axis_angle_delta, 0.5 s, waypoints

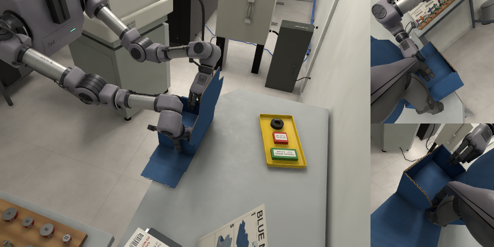R 665 -101 821, 11 -13 -99, -1 99 -13, 23, tips 17 41 123, 21 53 125, 5 104 122, -14 81 122, -32 66 111. L 630 125 873, 0 1 -100, -3 100 1, 65, tips 14 -7 124, 24 -87 126, 5 -87 125, -11 -41 76, -27 -37 59. Base. Camera 982 -754 1695, -29 64 -71, 91 42 1

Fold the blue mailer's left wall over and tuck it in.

right position: -0.8 0.2 -1.2; rotation: -0.74 0.56 0.37 2.2; gripper: 0.8; thumb: 0.3 2.2 -1.1; index: -0.1 -1.8 -0.8; middle: 0.0 0.8 0.0; ring: 0.0 0.0 0.0; little: 0.0 0.0 0.0
left position: -0.2 0.1 2.4; rotation: 0.90 0.31 -0.32 0.9; gripper: 9.6; thumb: 0.1 1.9 -0.1; index: 0.2 -1.6 0.0; middle: 0.0 -2.0 0.0; ring: 0.0 0.1 -1.0; little: 0.0 -0.1 0.0
base: 0.0 0.0 0.0
